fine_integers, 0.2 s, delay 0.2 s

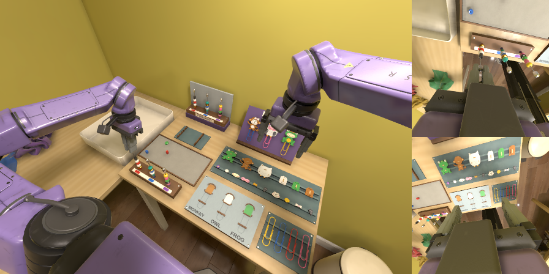R 487 38 287, 0 0 -100, 0 -100 0, 94. L 323 489 151, -21 0 -98, 2 -100 0, 11. Base. Camera 117 42 653, 57 36 -74, 53 -85 0
48720,3849,28661,-31410,32,-8,9400,32259,48892,15066,31217,314,-3272,1063,0,0,0

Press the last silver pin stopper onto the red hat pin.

48760,3857,28640,-31410,36,-9,9400,32331,48910,13325,31227,315,-3290,0,-10,-1,2
